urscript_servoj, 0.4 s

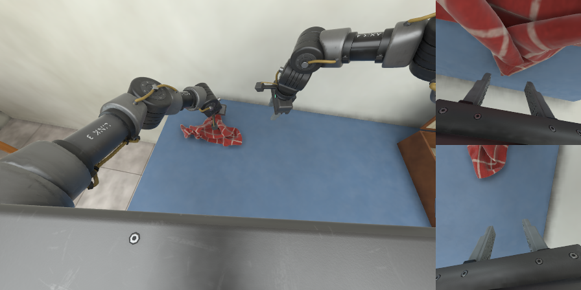R joints 97 23 -117 92 -60 -5 63, 595 -190 205, 20 2 -98, 97 10 21, 50. L joints 71 -6 -125 40 -30 -16 -44, 723 42 46, 58 -8 -81, 13 99 0, 62. Torso joints 826. Base. Head 3 60. Camera 117 4 745, 50 3 -87, 5 -100 0
servoj([1.6855, 0.4004, -2.0375, 1.6007, -1.0477, -0.0894, 1.0915]) # right
rq_move(139) # right
servoj([1.2375, -0.0984, -2.1745, 0.6911, -0.5166, -0.2765, -0.7697]) # left
rq_move(111) # left
set_torso([0.826])
set_base([0.000, 0.000, 0.0000])
set_head([0.0513, 1.0483])

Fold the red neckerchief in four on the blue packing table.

servoj([1.1539, -0.1467, -2.1415, 0.5076, -0.4763, -0.2198, -0.8768]) # left
set_base([0.000, 0.000, 0.0001])
